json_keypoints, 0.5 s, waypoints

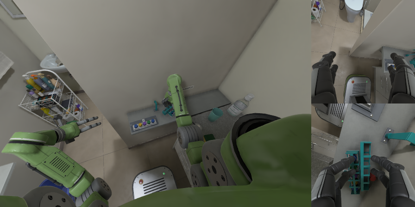R 517 -252 975, 0 0 -100, 89 46 0, 38, tips 18 -27 147, 18 27 147, -18 27 147, -18 -27 147. L 448 288 1077, 55 -25 -80, 8 -94 34, 126, tips 18 74 147, 18 -74 147, -18 -74 147, -18 74 147. Base. Head -16 53. Camera 104 -20 1624, 58 -17 -80, -28 -96 0
{"right": {"points": [516.9, -252.6, 1094.8, 491.3, -265.2, 974.7, 542.8, -238.8, 974.9], "thumb": [18.4, -27.0, 146.6], "index": [18.4, 26.9, 146.9], "middle": [-18.4, 27.2, 146.7], "ring": [-18.4, -27.4, 147.0]}, "left": {"points": [382.7, 317.3, 1173.3, 453.8, 219.4, 1101.9, 442.7, 356.4, 1052.4], "thumb": [18.4, 74.0, 146.6], "index": [18.4, -74.1, 146.5], "middle": [-18.4, -74.1, 146.5], "ring": [-18.4, 74.1, 146.5]}, "base": [0.0, 0.0, 0.000], "head": [-0.280, 0.924]}

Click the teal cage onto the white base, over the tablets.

{"right": {"points": [519.3, -257.7, 1092.3, 499.2, -268.1, 972.4, 538.7, -249.1, 972.1], "thumb": [18.4, -18.7, 146.6], "index": [18.4, 21.4, 146.9], "middle": [-18.4, 18.4, 146.7], "ring": [-18.4, -21.8, 147.0]}, "left": {"points": [382.6, 317.2, 1173.2, 453.8, 219.4, 1101.9, 442.6, 356.4, 1052.4]}, "base": [-0.6, 0.1, 0.000]}
